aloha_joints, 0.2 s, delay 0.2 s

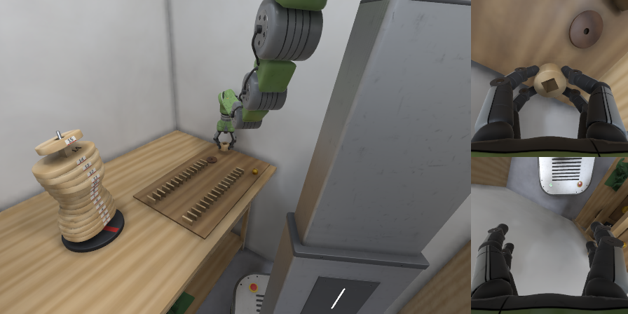R joints -17 -67 68 107 127 139 54, 261 -142 200, 0 0 -100, 0 100 0, 126, tips 18 -74 147, 18 74 147, -18 74 147, -18 -74 147. L joints 17 27 7 55 34 -108 -70, 566 344 63, 0 0 -100, -4 100 0, 33, tips 19 25 146, 18 -24 146, -18 -24 146, -18 26 146. Torso joints 798. Base. Camera -459 277 637, 85 0 -53, 5 -100 8
[0.292, 0.471, 0.129, 0.958, 0.601, -1.887, -1.216, 0.26, 0.019, 0.025, 0.146, 0.018, -0.024, 0.146, -0.018, -0.024, 0.146, -0.018, 0.026, 0.146, -0.300, -1.164, 1.194, 1.861, 2.215, 2.423, 0.945, 1.00, 0.018, -0.074, 0.147, 0.018, 0.074, 0.147, -0.018, 0.074, 0.147, -0.018, -0.074, 0.147, 0.798, 0.000, 0.000, 0.000]

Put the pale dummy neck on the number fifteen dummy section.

[0.393, 0.276, 0.363, 1.200, 0.862, -2.329, -1.112, 0.14, 0.018, 0.004, 0.138, 0.018, 0.006, 0.133, -0.018, 0.006, 0.133, -0.018, -0.004, 0.134, -0.300, -1.166, 1.199, 1.860, 2.212, 2.427, 0.942, 1.00, 0.018, -0.074, 0.147, 0.018, 0.074, 0.147, -0.018, 0.074, 0.147, -0.018, -0.074, 0.147, 0.797, 0.000, 0.000, 0.000]
